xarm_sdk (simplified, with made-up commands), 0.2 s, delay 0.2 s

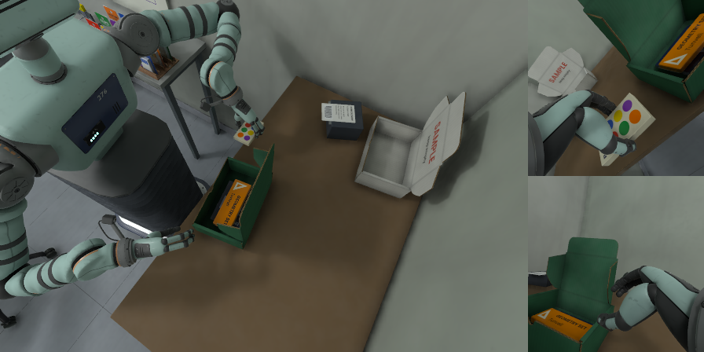R 430 -163 922, 35 73 -59, 85 1 52, 41, tips 13 13 104, 18 66 105, 4 66 106. L 432 215 869, 0 0 -100, -100 10 0, 53, tips 13 -9 105, 17 -74 106, 3 -74 106. Base. Camera 672 -227 1574, -16 40 -90, 92 40 1
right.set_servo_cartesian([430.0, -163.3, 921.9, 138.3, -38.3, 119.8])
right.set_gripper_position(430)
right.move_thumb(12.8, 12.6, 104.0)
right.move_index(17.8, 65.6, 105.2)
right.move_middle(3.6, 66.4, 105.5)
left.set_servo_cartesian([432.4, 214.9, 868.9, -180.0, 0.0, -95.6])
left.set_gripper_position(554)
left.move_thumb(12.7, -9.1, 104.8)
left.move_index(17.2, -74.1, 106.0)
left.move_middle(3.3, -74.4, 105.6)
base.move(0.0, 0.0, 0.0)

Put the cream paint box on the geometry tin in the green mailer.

right.set_servo_cartesian([430.0, -163.8, 921.8, 138.3, -38.4, 119.8])
right.set_gripper_position(437)
right.move_thumb(12.9, 12.5, 104.0)
right.move_index(18.3, 65.1, 105.9)
right.move_middle(3.6, 66.2, 105.5)
left.set_servo_cartesian([425.6, 113.3, 878.6, -180.0, 0.1, -92.9])
left.set_gripper_position(396)
left.move_thumb(13.1, -24.0, 103.2)
left.move_index(17.1, -65.6, 106.0)
left.move_middle(3.3, -68.4, 105.2)
base.move(-0.2, 0.0, 0.0)
